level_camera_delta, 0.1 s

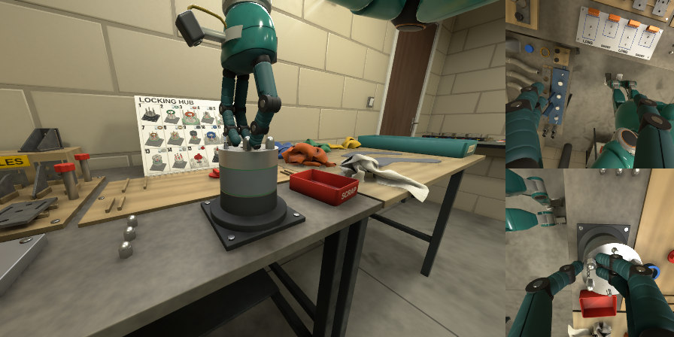R -7 18 251, 0 100 1, -57 0 82, 17, tips 0 -18 145, 12 17 146, -12 16 146. L -460 -243 -172, 0 100 0, 77 0 64, 126, tips 0 75 145, 12 -74 147, -12 -74 147. Base. Head -40 15. Camera 1020, 0 26 97, 100 0 0

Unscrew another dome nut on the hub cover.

R499500500500558501501t500500500i500500500m500501500 L500500500 B500500500
